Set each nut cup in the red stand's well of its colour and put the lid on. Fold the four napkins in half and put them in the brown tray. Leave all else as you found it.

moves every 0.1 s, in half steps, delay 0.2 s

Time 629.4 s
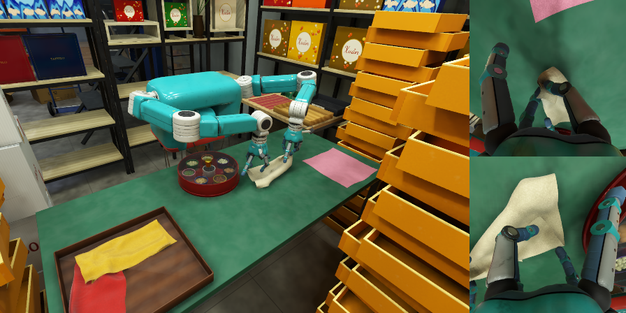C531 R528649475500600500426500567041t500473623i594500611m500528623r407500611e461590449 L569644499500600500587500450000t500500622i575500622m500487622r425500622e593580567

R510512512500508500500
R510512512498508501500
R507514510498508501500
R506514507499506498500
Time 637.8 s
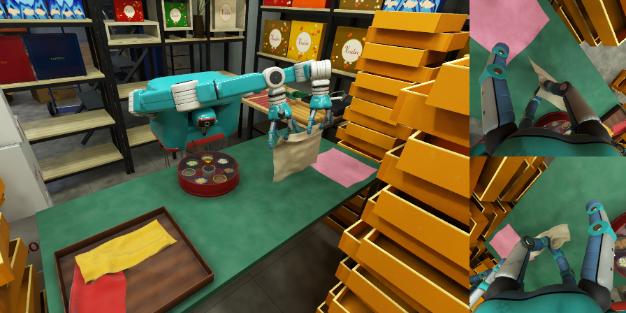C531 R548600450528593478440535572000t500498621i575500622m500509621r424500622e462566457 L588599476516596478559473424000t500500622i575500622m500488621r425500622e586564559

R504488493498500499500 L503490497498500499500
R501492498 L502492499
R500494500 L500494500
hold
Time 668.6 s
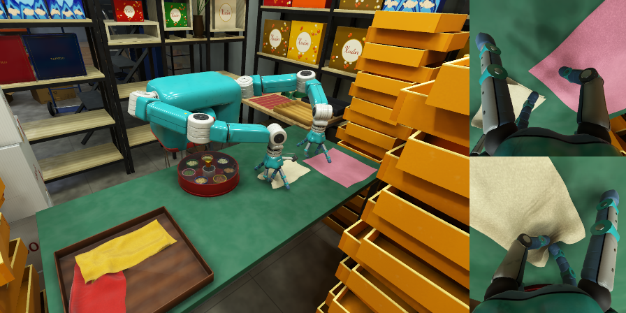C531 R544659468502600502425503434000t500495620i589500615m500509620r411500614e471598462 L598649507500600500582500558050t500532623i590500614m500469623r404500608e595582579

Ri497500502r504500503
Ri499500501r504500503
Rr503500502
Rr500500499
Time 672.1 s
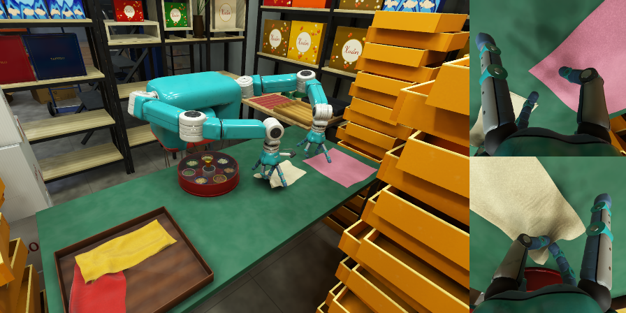C531 R538649458503600500428502431000t500495620i584500618m500509620r419500620e465592454 L598649507500600500582500558050t500532623i590500614m500469623r404500608e595582579

R473480452495492497500
R477484451498492499500
R478486448498494499500
R480488448496494499500
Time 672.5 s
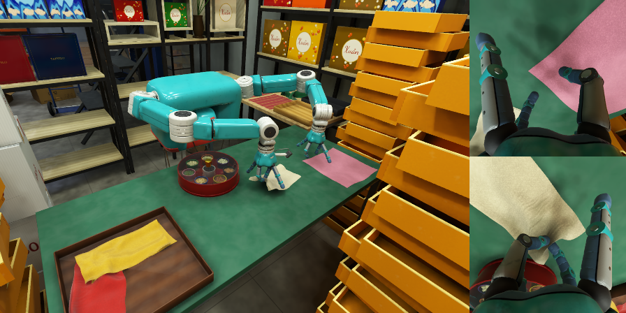C531 R532645447505600497432501426000t500495620i584500618m500509620r419500620e459589447 L598649507500600500582500558050t500532623i590500614m500469623r404500608e595582579

R480490448496494499500
R482490447496496499500
R482490447496496499500
R482490447496494499500
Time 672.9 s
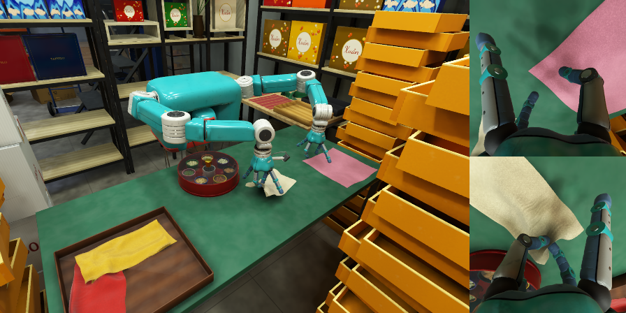C531 R528643436506600494435499424000t500495620i584500618m500509620r419500620e454588443 L598649507500600500582500558050t500532623i590500614m500469623r404500608e595582579

R482490447496494499500
R482490447496496499500
R480490448496496499500
R478492448496498499500
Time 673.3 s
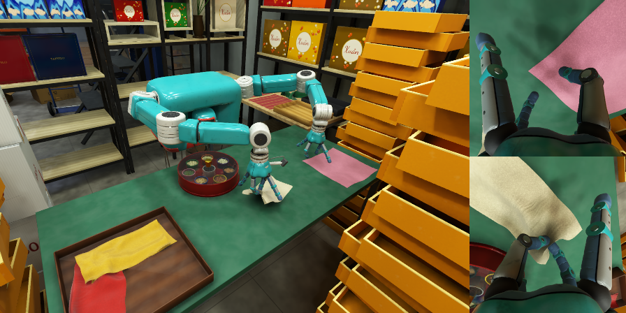C531 R524642424506599492438497421000t500495620i584500618m500509620r419500620e450588440 L598649507500600500582500558050t500532623i590500614m500469623r404500608e595582579

R476492447496504499500
R475492451498506499500
R472490450497508497500
R472492450495508497500
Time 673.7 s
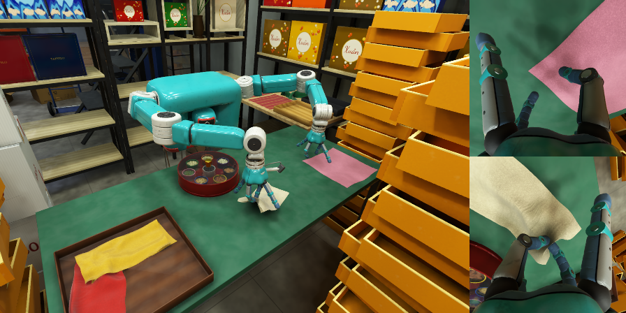C531 R520641412507599489438495422000t500495620i584500618m500509620r419500620e447587438 L598649507500600500582500558050t500532623i590500614m500469623r404500608e595582579

R471492452496506499500
R469492453496506499500
R467492453496508499500
R464494457498510499500
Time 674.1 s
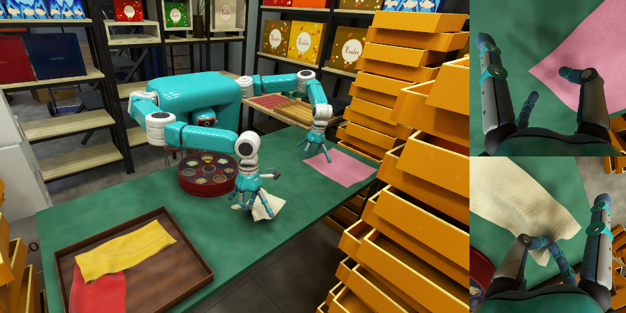C531 R514640402507599486434494425000t500495620i584500618m500509620r419500620e443587436 L598649507500600500582500558050t500532623i590500614m500469623r404500608e595582579

R463494459498512499500
R459492460498512499500
R457492463499512498500
R462494470499512498500
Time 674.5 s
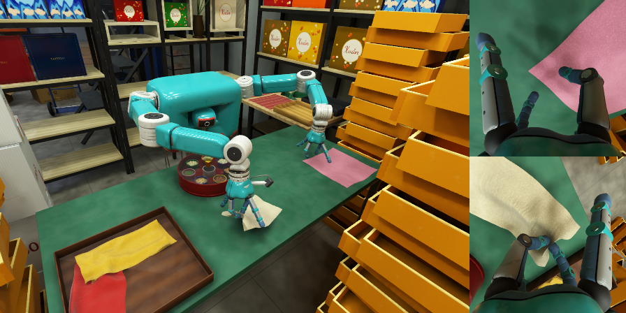C531 R506639392507598483428493431000t500495620i584500618m500509620r419500620e438587433 L598649507500600500582500558050t500532623i590500614m500469623r404500608e595582579

R468494476499510498500
R477494486498506499500
R485496492
R493498496500502500500
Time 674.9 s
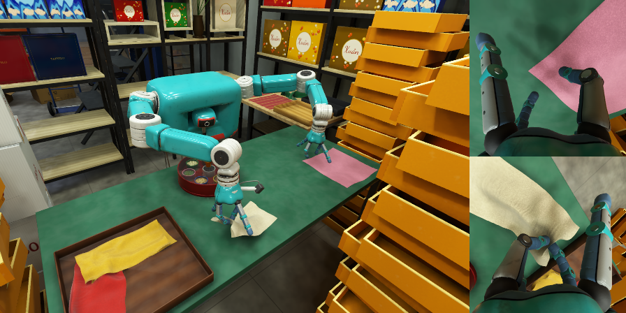C531 R498638385507598482423494437000t500495620i584500618m500509620r419500620e432586431 L598649507500600500582500558050t500532623i590500614m500469623r404500608e595582579

hold
hold
hold
hold
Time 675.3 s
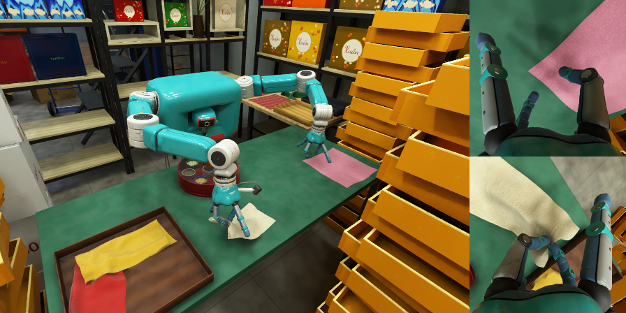C531 R497638384507598482422494437000t500496620i584500618m500509620r419500620e431586430 L598649507500600500582500558050t500532623i590500614m500469623r404500608e595582579

hold
hold
hold
hold
